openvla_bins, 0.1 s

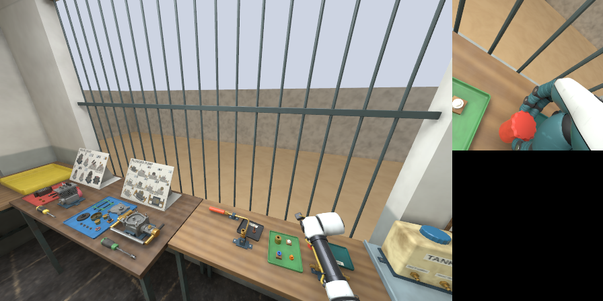R 413 414 709, 0 94 35, 45 -31 83, 34, tips 15 21 124, 25 71 125, 7 70 125, -10 40 60, -21 39 54. Base. Camera 735, 0 -94 -35

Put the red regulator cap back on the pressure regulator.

129 122 121 128 102 118 52 128 128 128 128 128 128 128 128 128 128 129 127 128 129 127 128 128 128
